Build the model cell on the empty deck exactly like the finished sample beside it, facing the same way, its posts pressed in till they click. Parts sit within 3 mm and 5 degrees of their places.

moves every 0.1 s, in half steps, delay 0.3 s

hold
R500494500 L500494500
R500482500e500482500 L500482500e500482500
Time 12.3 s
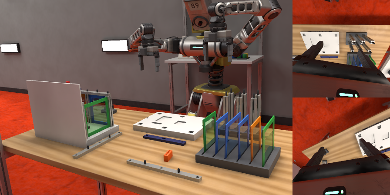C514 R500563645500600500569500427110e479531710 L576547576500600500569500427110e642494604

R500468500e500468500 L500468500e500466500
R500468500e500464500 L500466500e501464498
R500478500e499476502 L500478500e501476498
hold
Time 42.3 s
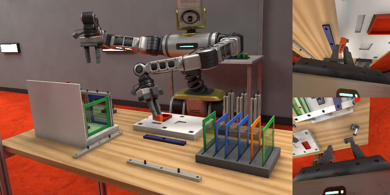C514 R430545624500600500417500556057e437522689 L506600565530590470570501572016e557538564

L499542510
L499526502
L500508500
hold
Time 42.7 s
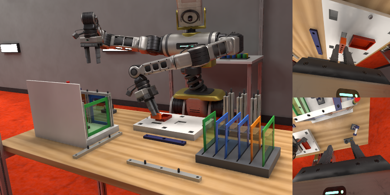C514 R430545624500600500417500556057e437521689 L505606575536590476556500583016e553541569

hold
L501502498
L499504497
L499506497
L500510500
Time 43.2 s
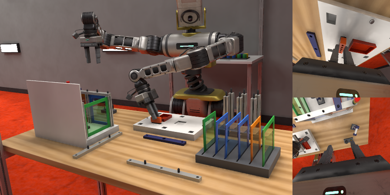C514 R430545624500600500417500556057e437521689 L505608575535590476556500583016e553542569

L500512500
L500500500
hold
hold
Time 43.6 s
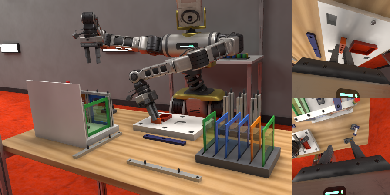C514 R430545624500600500417500556057e437521689 L505610575535590476556500583016e553542569

hold
hold
hold
hold
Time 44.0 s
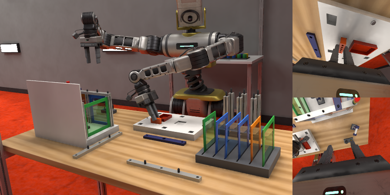C514 R430545624500600500417500556057e437521689 L505610575535590476556500583016e553542569

L502500501
hold
L502504501
L500508500
L500510500
L500510500
L500510500
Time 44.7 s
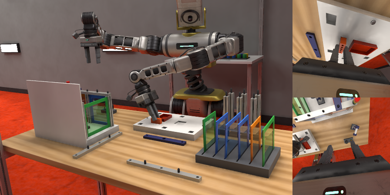C514 R430545624500600500417500556057e437521689 L505610575535590476556500583016e553543569

hold
L500500500
hold
hold
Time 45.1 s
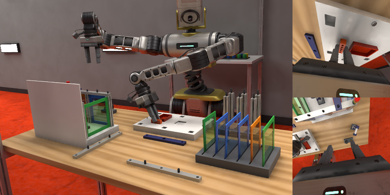C514 R430545624500600500417500556057e437521689 L505611575535591476556500583016e553543569

hold
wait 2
L500500500500500500515
L500500500500500500514
hold
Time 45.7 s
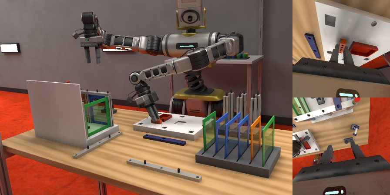C514 R430545624500600500417500556057e437521689 L505611575535591476556500583016e553543569

hold
R499502502500502500487 L500496500
R491514508500506500500 L500480500
R482530517500512500500 L503460499
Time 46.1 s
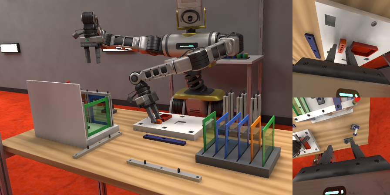C514 R430545624500600500417500556057e437521689 L505611575535591476556500583030e553543569

R470552528500522500500 L518446491501500503500
R460570537500530500500 L536438480503500505500e540450456
R453584546500536500500e515530551 L561438468504500506500e565440444
R448590550500540500500 L581442459506500506500e593446436
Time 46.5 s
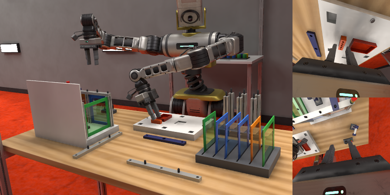C514 R427550627500600500421500562044e437524693 L506605575535591476556500583030e555539566

R453586546499536502500 L590446456508500509500
R460580537499530502500 L595450454508500509500
R470568526500522500500 L594448451508498509500
R482560517500514500500 L594448453508498509500
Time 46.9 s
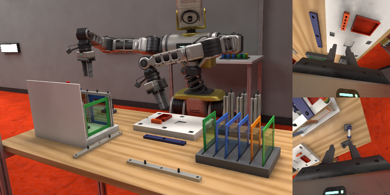C514 R416569637500600500441500581044e440531703 L520592567530593479556500583030e574527553

R491552510 L594448453508500509500
R497544503 L595448454506500508500
R502526501 L595448454506500506500
L594450453508500507500
